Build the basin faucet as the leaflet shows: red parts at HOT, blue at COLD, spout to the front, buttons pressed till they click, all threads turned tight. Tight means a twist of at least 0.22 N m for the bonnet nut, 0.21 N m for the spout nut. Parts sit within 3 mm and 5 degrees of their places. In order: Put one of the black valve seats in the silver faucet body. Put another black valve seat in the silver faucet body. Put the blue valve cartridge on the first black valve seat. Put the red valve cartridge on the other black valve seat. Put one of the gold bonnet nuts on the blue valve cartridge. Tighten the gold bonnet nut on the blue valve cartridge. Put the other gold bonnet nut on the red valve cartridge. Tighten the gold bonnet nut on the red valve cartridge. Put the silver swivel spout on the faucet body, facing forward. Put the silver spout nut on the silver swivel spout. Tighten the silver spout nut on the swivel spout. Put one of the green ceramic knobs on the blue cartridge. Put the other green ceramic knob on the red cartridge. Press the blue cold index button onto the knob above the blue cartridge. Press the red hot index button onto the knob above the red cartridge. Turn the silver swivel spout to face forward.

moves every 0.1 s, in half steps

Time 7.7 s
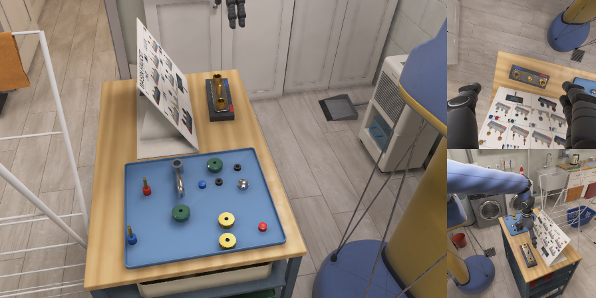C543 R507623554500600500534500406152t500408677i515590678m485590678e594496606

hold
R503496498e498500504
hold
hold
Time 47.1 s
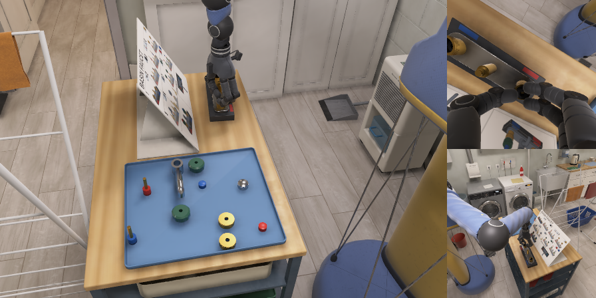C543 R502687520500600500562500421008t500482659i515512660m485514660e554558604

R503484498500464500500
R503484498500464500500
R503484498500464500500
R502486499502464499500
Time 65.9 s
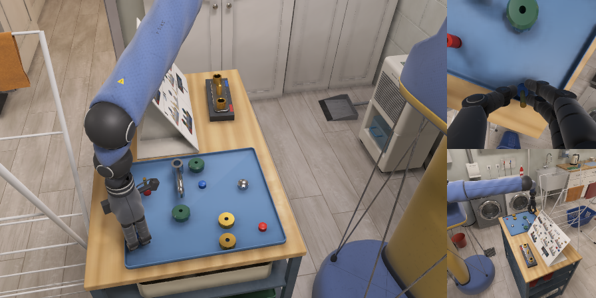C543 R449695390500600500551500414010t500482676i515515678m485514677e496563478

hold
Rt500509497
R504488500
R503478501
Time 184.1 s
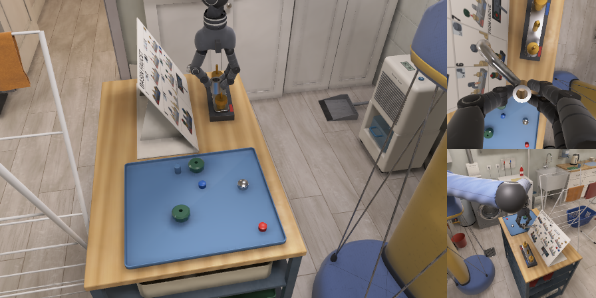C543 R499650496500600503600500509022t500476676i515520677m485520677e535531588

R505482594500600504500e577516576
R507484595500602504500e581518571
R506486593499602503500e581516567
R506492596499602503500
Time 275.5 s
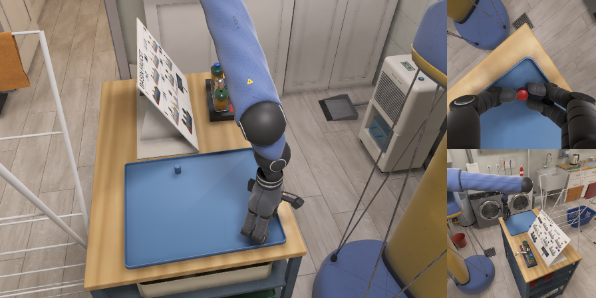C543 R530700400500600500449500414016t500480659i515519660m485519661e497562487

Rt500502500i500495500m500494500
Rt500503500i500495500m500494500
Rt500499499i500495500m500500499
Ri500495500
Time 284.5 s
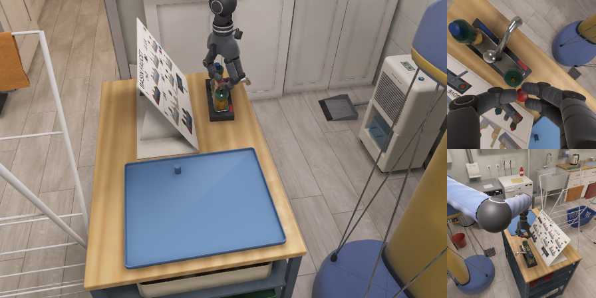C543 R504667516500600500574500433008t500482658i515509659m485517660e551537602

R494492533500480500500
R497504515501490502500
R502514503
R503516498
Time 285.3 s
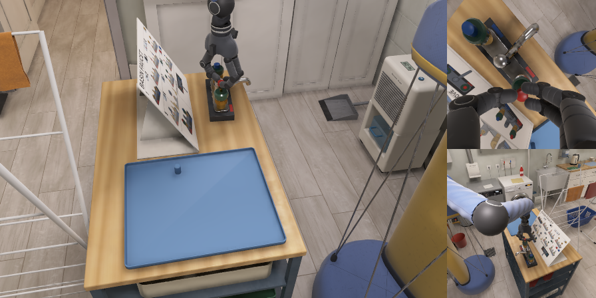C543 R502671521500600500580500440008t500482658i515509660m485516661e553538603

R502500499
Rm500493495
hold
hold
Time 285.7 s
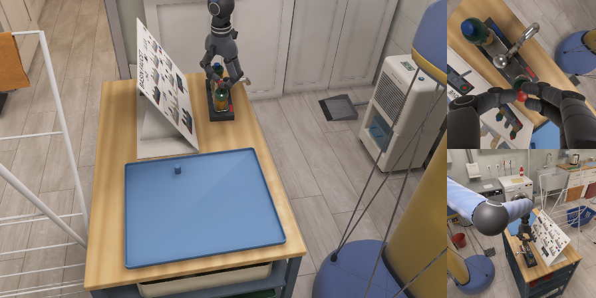C543 R502671521500600500580500440008t500482658i515509660m485516660e553538603

hold
hold
hold
R503504498
R503510498
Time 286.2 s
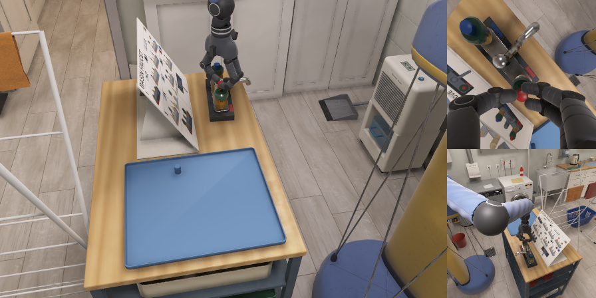C543 R502672521500600500580500440008t500482658i515509660m485516660e552538603

R503512498
R502510499500502500500
R504506500500516500500
R504502500500530500500
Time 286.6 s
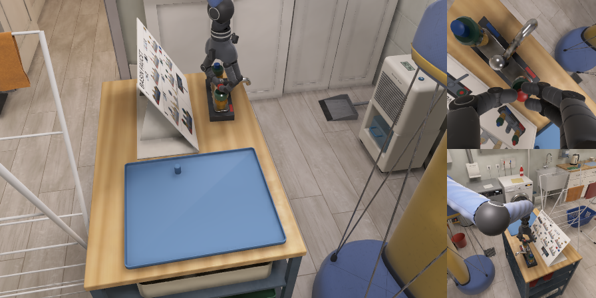C543 R502675521500600500575500434008t500482658i515509660m485516660e552539602

R503500498500536500500
R503500498500536500500
R503500498500536500500
R503502498501536502500e497498499
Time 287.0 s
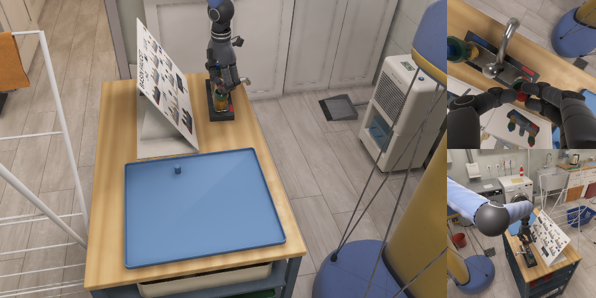C543 R503676521500600500554500416008t500482658i515509660m485517660e552540602

R503504498501536502500
R502504496500532500500
R503504498500520500500
hold
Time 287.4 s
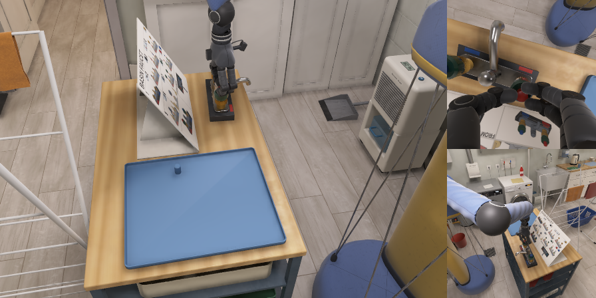C543 R503677520500600500536500407008t500482658i515508660m485517660e551540602

hold
R502504499
R502508499
R503510501t500504499
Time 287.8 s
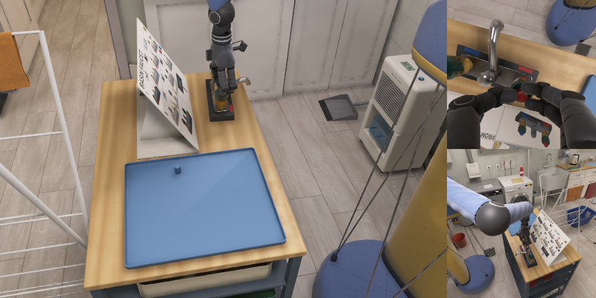C543 R503678520500600500536500407008t500482658i515508660m485517659e551540602

R502512499
hold
hold
R503502501
R503494501
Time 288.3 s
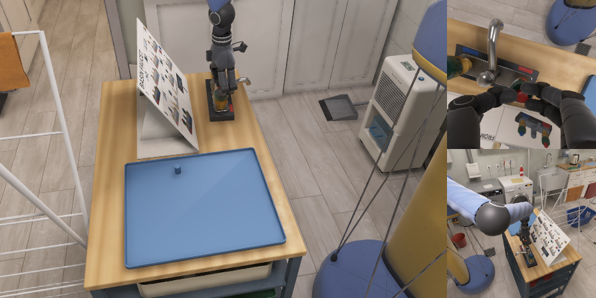C543 R503678520500600500536500407008t500481658i515508659m485517659e551540602

R503490501
R502488499
R503486498
hold
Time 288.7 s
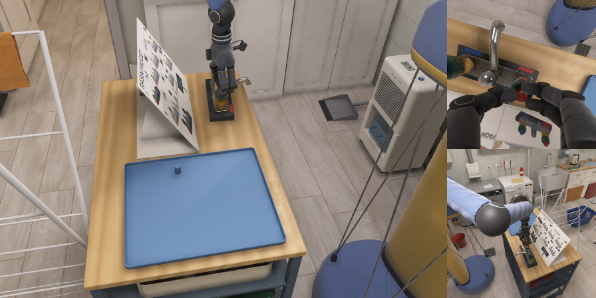C543 R503677521500600500537500407008t500482659i515508660m485517660e551540602

hold
Rt500505498m500491496
hold
R502496499i500498498
Rt500503499i500499499m500493497
Rt500502499i500501500m500494498
Rt500501499m500496498
Rt500501500i500501500m500498499
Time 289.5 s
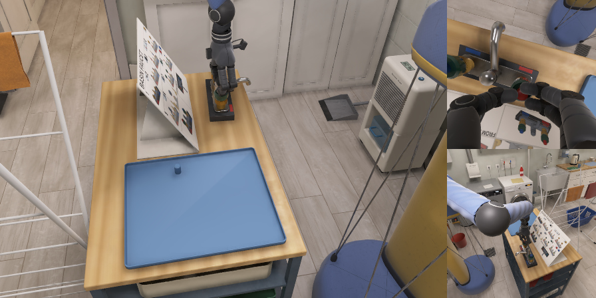C543 R503676521500600500537500407007t500482659i515507659m485517660e551540602

R502496499t500499500m500501500
Rt500498500i500502500m500502500
Rt500496500i500503500m500504500
Rt500494500i500511501m500506500
Rt500497500i500512501m500503500
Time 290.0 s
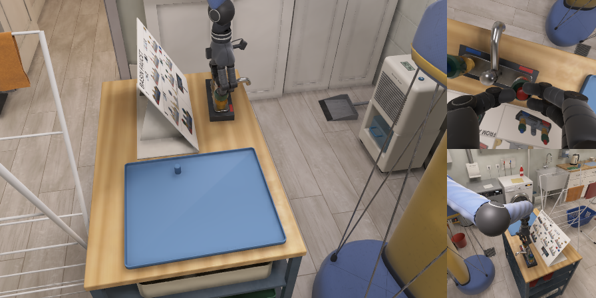C543 R503676521500600500537500407017t500477659i515513659m485521660e551540602

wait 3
Ri500501500
hold
R503496498
hold
hold
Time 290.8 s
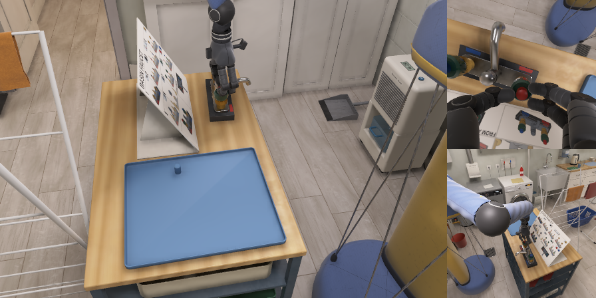C543 R503676521500600500537500407021t500477659i515521660m485522661e551540602

R502480499
R502464499
R503462498
R503468498
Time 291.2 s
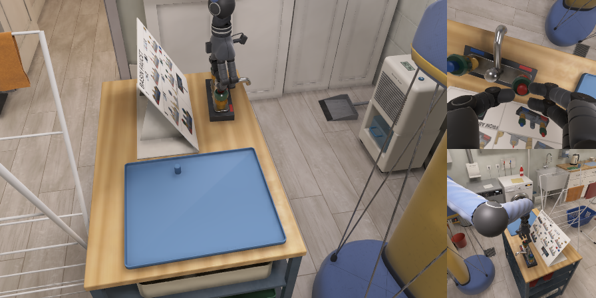C543 R503670521500600500537500407021t500477659i515521660m485522661e553539604

R503480498
hold
hold
hold
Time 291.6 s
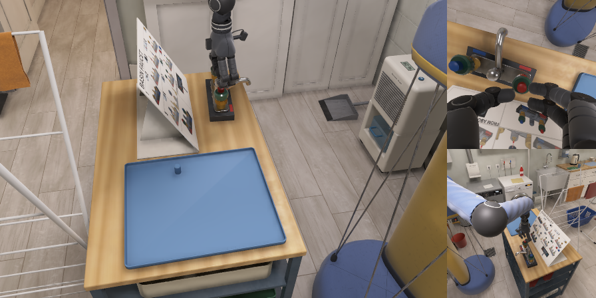C543 R503668521500600500537500407021t500477659i515521660m485522661e554538604

hold
Ri500501501
Rt500492507i500508507m500507507
Rt500474517i500530518m500529518
Rt500447519i500547519m500547519
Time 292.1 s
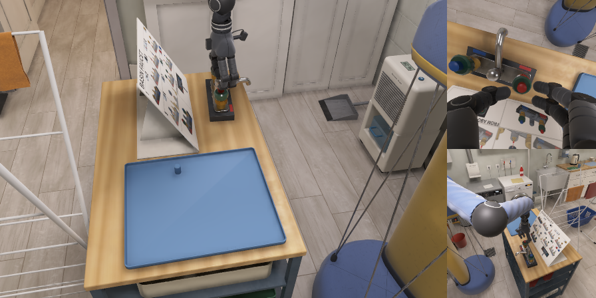C543 R503668521500600500537500407054t500461672i515538674m485539674e554538604

Rt500442511i500554511m500554511
Rt500461502i500537502m500537502
Rt500479496i500520498m500521497
Ri500511497m500511497
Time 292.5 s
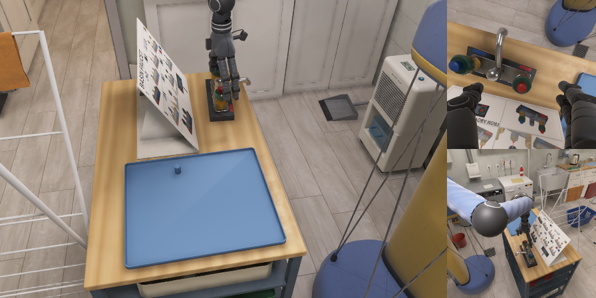C543 R503668521500600500537500407151t500411678i515584680m485585680e554538604

Ri500507498
R502496499t500503499i500498499m500498499
R504490502500502500500t500512500i500488500m500489500
R506486503t500513500m500489500
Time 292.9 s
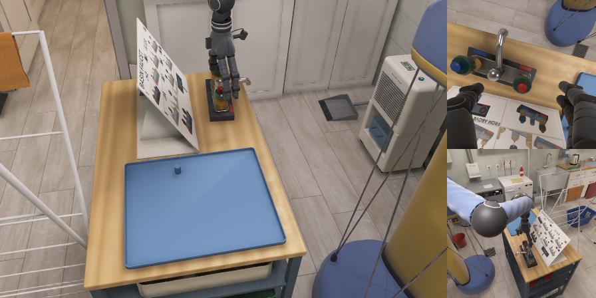C543 R503667521500600500536500407141t500417677i515580679m485581679e554538604

R510486506500502500500t500511500i500489500m500489500
R512490509500502500500t500507500i500489500m500490500
R513494511500504500500t500506500i500489500m500489500
R513496511500504500500t500505500i500489500m500489500
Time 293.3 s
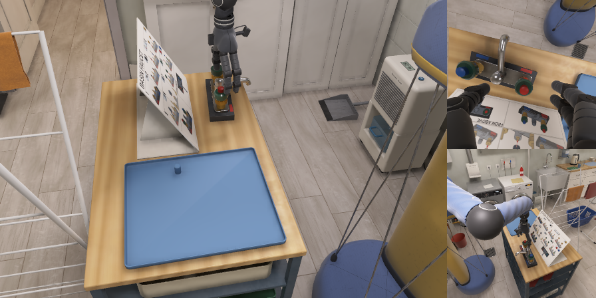C543 R505666523500600500534500406118t500427677i515567678m485568679e557538607

R513496511t500506500i500489500m500489500
R513496511500502500500t500507500i500489500m500489500
R513498511500504500500t500508500i500489500m500489500
R513498511500504500500t500509500i500489500m500489500
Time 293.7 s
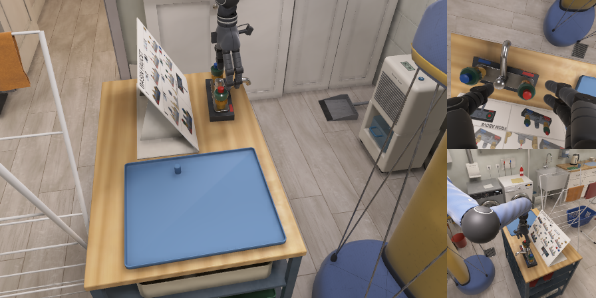C543 R507666526500600500532500405097t500435677i515554678m485555678e561539609

R513498511500504500500t500509500i500489500m500489500
R513498511t500509500i500488500m500488500
R513498511500502500500t500509500i500488500m500488500
R513498511500504500500t500509500i500488500m500488500
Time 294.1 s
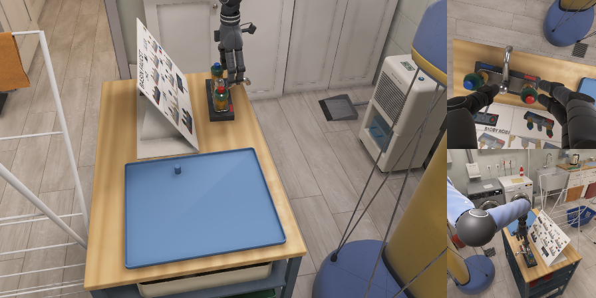C543 R510666529500600499530499405072t500446677i515540679m485542679e564540611

R513500511t500510500i500487500m500488500
R513500511501504502500t500511500i500494500m500489500
R512500509t500512499i500494499m500494499
R512498509500502500500t500512500m500496500
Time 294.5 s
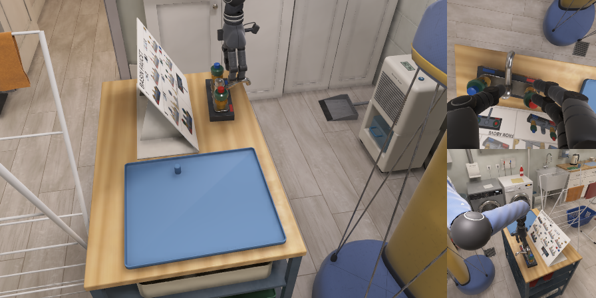C543 R512667531500600500527500404048t500460677i515531678m485530678e568540613

R511500512500502500500t500512500i500497500m500498500
R511500512500504500500t500506499i500494499m500493499
R513500511t500503500i500499500m500499500
R513500511500504500500t500506498i500496499m500496499
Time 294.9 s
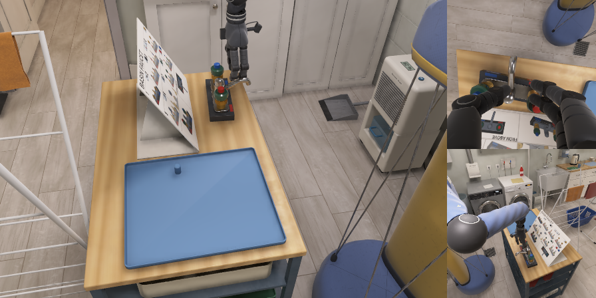C543 R514667534500600500525500403036t500468676i515527678m485527678e571541615

R512500509t500502500i500502500m500502500
R512500509500502500500
R513500511502504499500i500502501
R513500511
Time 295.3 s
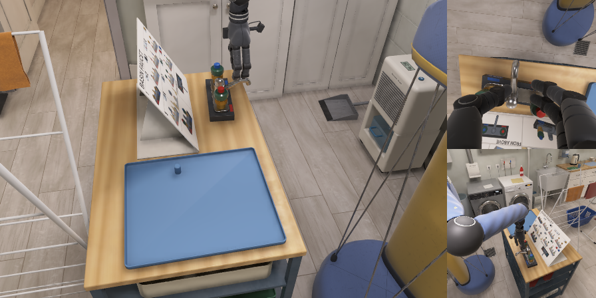C543 R516668537500600500522500403035t500470676i515528678m485528678e574541616

R512500509500502500500
R513502511500504500500
R513502511
R512500509500502500500
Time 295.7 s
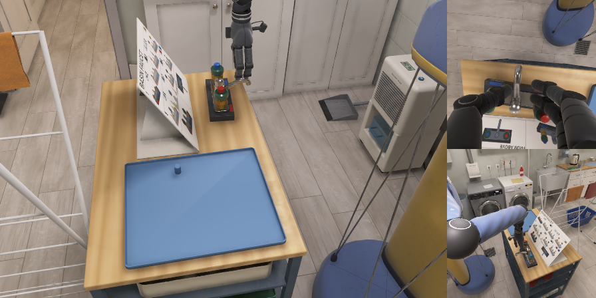C543 R518669540500600500520500402035t500470676i515528678m485528678e578542618

R512500509500504500500
R513500511
R513500511501502502500
R512504509
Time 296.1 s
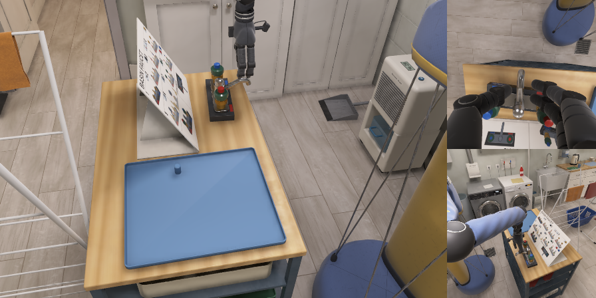C543 R520670542500600500518500402035t500470676i515528678m485528678e581542619

R508518507500502500500
R504534502
R502538499
R503532498
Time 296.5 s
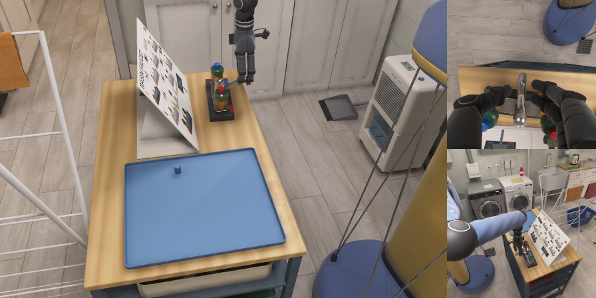C543 R521678543501600500518500402035t500470676i515528678m485528678e579542619

R503520498
R503510498
hold
hold
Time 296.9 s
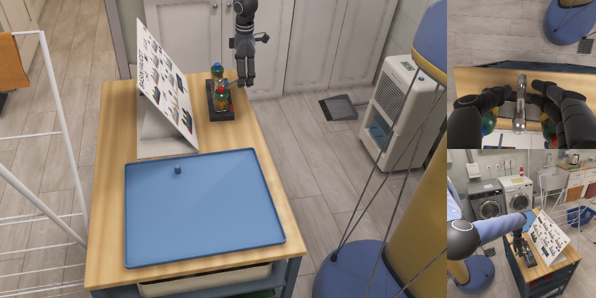C543 R521680543500600500518500402035t500470676i515528678m485528678e578543618

hold
hold
Rt500504500i500495500m500496500
hold
Rt500504500i500494500m500496500
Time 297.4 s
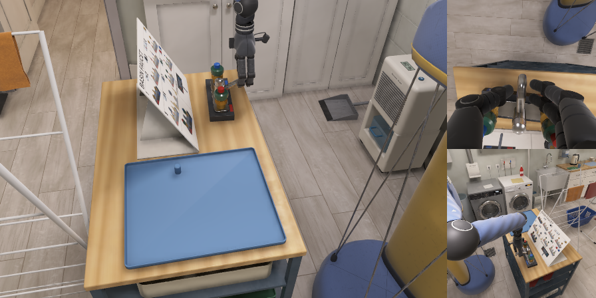C543 R521680543500600500518500402029t500473676i515524678m485525678e578543618

Rt500504500i500494499m500496500
Rt500504500i500494499m500496500
Rt500504500i500495500m500496500
Rt500504500i500496500m500496500
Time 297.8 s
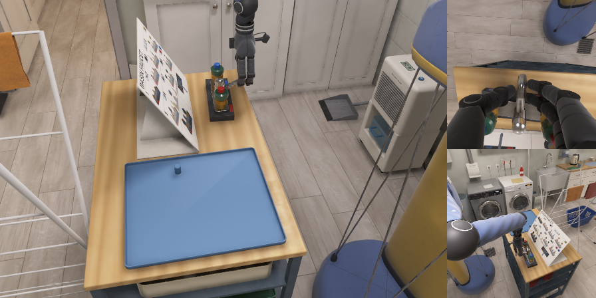C543 R521680543500600500518500402019t500478676i515519678m485521678e578543618

Rt500504500i500501500m500496500
Rt500504500m500496500
Rt500499500m500496500
Rt500502499i500496499m500498499
Rt500508497i500492498m500494498
Rt500514495i500488497m500490496
Rm500490496
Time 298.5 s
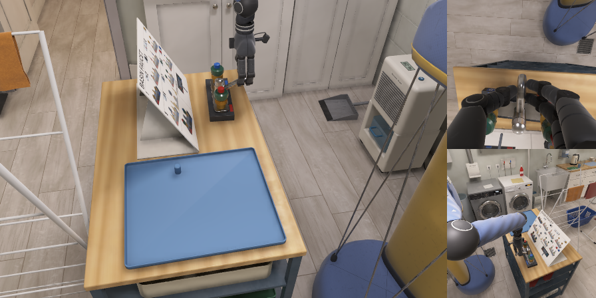C543 R521680543500600500518500402013t500482676i515518678m485518678e578543618

Rt500513495i500489496m500489496
hold
Ri500489496
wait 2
R504498495500504500500
R504498491500510500500
R505498488500512500500
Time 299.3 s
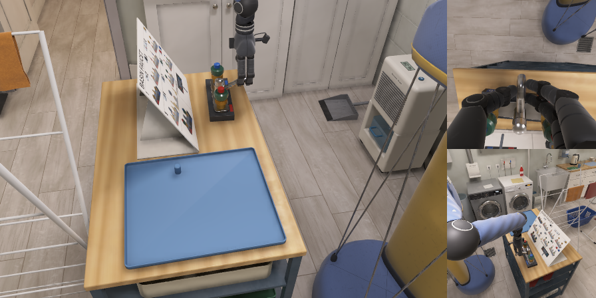C543 R521680542500600500514500401013t500481676i515516677m485517678e578543618

R504498486500512500500
R506498485500512500500i500493497
R506498483498512501500
R505498481498512501500i500496499m500493497
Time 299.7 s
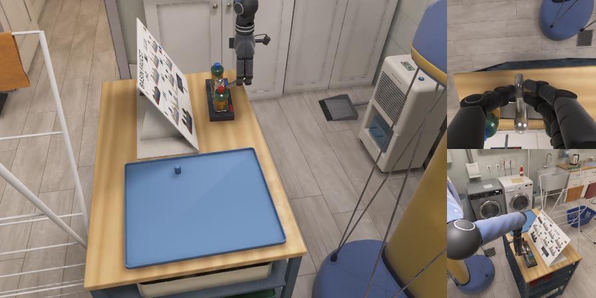C543 R521680541500600500505500400013t500477677i515512676m485514677e577543617

R505498481500512500500i500495498m500493497
R506500483
R507500484497502499500t500519493
hold
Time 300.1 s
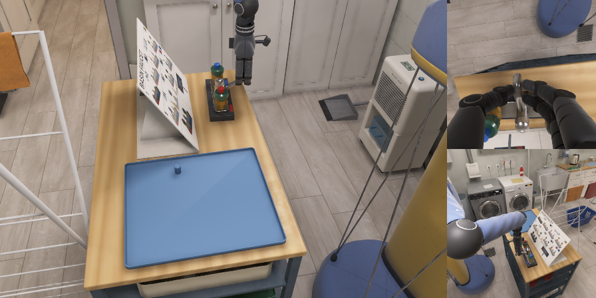C543 R521680541500600501500501400013t500475678i515509675m485512676e576543617

hold
R506500483497504499500
R507500480497508499500
R507500480497508499500
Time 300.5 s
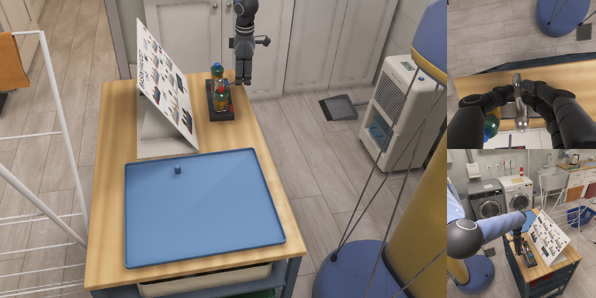C543 R521680540500600501498501400013t500474678i515509674m485511675e575543617

R507500480497508499500m500496499
hold
Ri500499500
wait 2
Rt500511497m500498499
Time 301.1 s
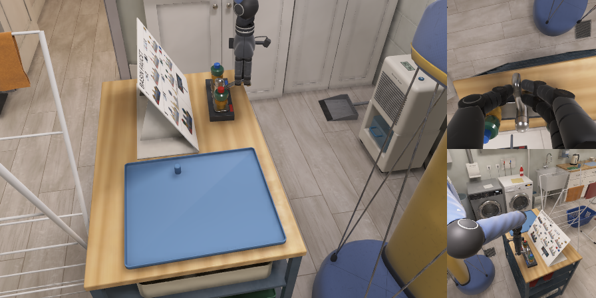C543 R521680539500600501494501400013t500474678i515508674m485510675e574543616

Rt500501500m500501500
Rt500499500i500502500m500502500
Rt500499499i500504500m500504500
Rt500501498i500505500m500505500
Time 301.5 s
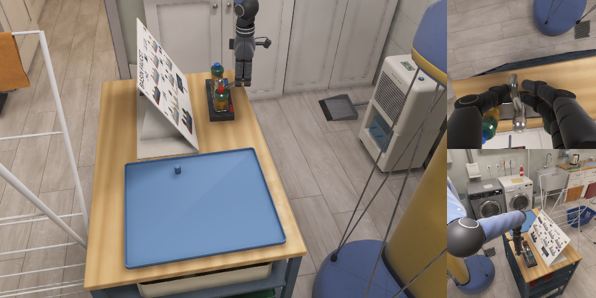C543 R521680538500600501494501400023t500465679i515510674m485513675e574543616

R504500495t500502498i500510501m500509501
Rt500505498i500512503m500510502
Rt500506498i500511503m500509502
Rt500507498i500508503m500506502
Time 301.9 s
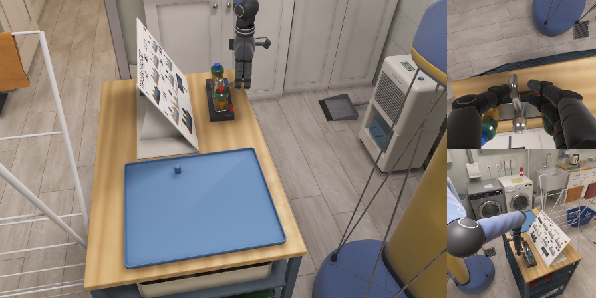C543 R521680538500600500494500400034t500466677i515522677m485523677e574543616

Rt500508498
Rt500508498
Rt500509498
Rt500509498i500501500m500501500
R504486495t500498498i500512500m500512500
R503468494t500487499i500520500m500520500
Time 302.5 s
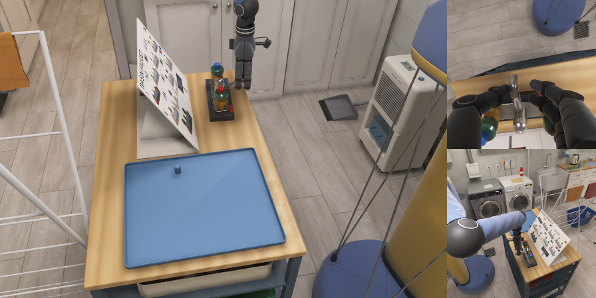C543 R521679538500600500494500400037t500467677i515527678m485527678e575543617

R504448486t500482499i500519500m500518500
R507434475t500486500
R508434461t500496501m500505500
R508440445
